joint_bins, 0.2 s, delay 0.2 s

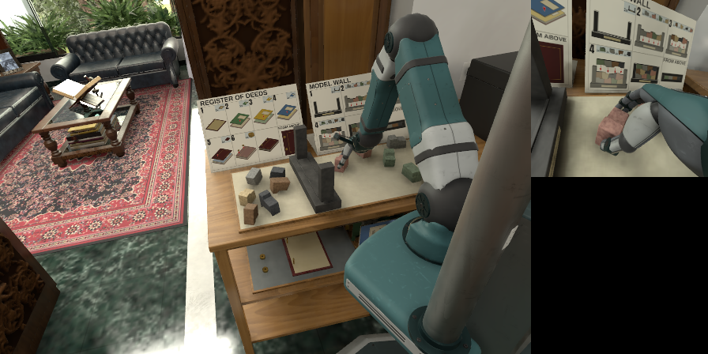R joints 27 40 119 -23 38, 576 -221 50, 36 24 -90, 55 -83 0, 59, tips 15 9 125, 23 84 125, 6 82 125. Torso joints 650. Base. Camera -159 495 733, 72 -37 -59, -52 -85 -11

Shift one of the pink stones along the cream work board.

127 125 110 174 79 117 128 128 128 128 128 128 128 128 128 128 128 128 128
